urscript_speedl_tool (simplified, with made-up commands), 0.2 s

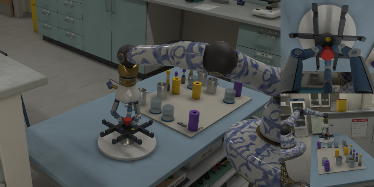R -27 663 1134, 0 100 0, 94 0 33, 26, tips 0 -21 145, 19 9 146, -17 12 145. Base. Camera 764, 1 44 90, 100 -3 0

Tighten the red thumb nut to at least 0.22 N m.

speedl(in_tool([-0.001, 0.000, 0.005, 0.00, 0.00, 1.07]), a=5)
rq_move(235)
set_thumb([0.000, 0.000, 0.000])
set_index([0.000, 0.000, 0.000])
set_middle([0.000, 0.000, 0.000])
set_base([0.000, 0.000, 0.00])
